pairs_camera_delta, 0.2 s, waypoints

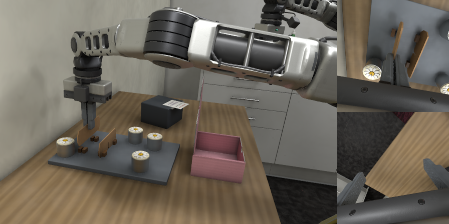R 316 -166 898, -7 94 35, -75 18 -64, 110. L -212 32 719, -8 93 35, 98 14 -16, 2. Base. Camera 374, 7 -94 -35

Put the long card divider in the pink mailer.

R: position x=+0 y=+0 z=+0 | L: position x=+23 y=-36 z=-13 rotation rx=-0.1 ry=+0.4 rz=-0.4 grip=+2 | base forward=+0 left=+0 turn_left=+0.0
